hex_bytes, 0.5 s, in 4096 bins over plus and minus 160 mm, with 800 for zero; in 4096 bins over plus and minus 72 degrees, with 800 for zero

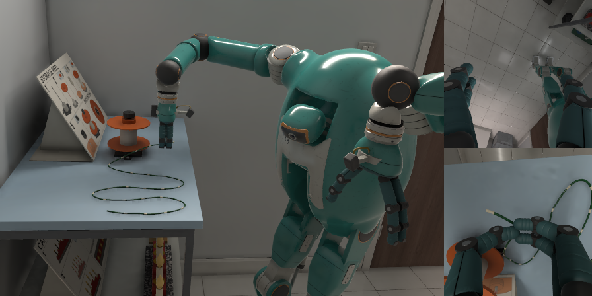R -137 485 1178, -1 100 0, 14 0 -99, 0, tips 0 -6 129, 12 3 130, -12 3 130. L 290 364 639, -1 100 -1, -53 0 85, 126, tips 0 75 145, 12 -74 147, -12 -74 147. Base. Camera 554, 3 37 93, 100 -9 0

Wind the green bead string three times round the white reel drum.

8B760262B80680380EFF58008008008008008008008008007FE8017FB800800800000800800800800800800800800800800800800
